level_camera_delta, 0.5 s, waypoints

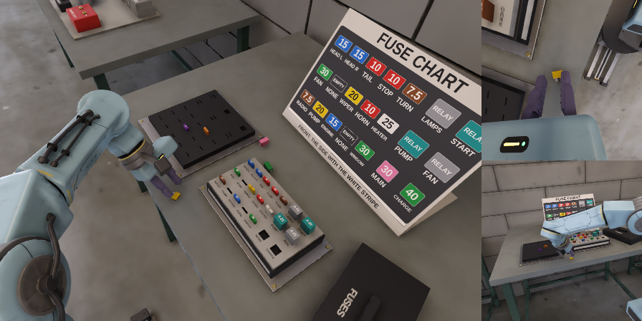R -146 553 367, 50 83 -24, -44 0 -90, 24. Base. Camera 585, 1 78 63, 100 -2 0

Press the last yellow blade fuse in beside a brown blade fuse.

R510492492538500578500 B500500500
